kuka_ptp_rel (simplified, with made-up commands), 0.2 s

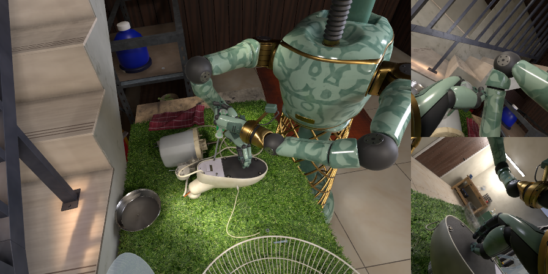R joints 103 18 -13 132 -71 83 -36, 287 -112 100, 36 36 -86, 37 79 48, 6, tips 13 31 103, 18 50 105, 4 50 105. L joints 87 5 68 96 85 -25 -96, 272 -208 292, -64 -77 1, -77 64 -10, 0, tips 30 -57 88, 15 -31 53, 4 -31 51. Torso joints 472. Camera 730 143 740, -52 -48 -71, -60 79 -10

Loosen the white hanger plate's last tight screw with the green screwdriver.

R: PTP_REL {A1 0.31, A2 -0.04, A3 -0.10, A4 0.17, A5 -0.04, A6 -0.06, A7 0.14}
R: GRIP(31.8)
R: SET_thumb({thumb_x -0.4, thumb_y 1.6, thumb_z 0.1})
L: PTP_REL {A1 7.96, A2 -6.14, A3 -9.40, A4 -10.37, A5 -17.98, A6 -13.69, A7 25.31}
SET_torso({t1 -1.1})
